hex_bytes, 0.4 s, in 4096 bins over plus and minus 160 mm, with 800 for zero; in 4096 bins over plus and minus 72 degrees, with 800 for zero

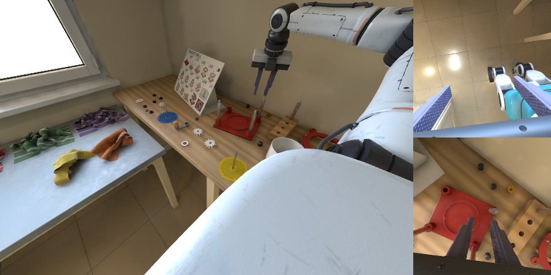R 241 274 595, 5 98 21, 96 1 -27, 34. L -323 156 -146, 0 100 0, 70 0 72, 128. Base. Head -46 43. Camera 465, 0 68 73, 100 0 0

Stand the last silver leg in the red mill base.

9A1D2B88A7C48B08C6BBF800800800800800800000800800800800800
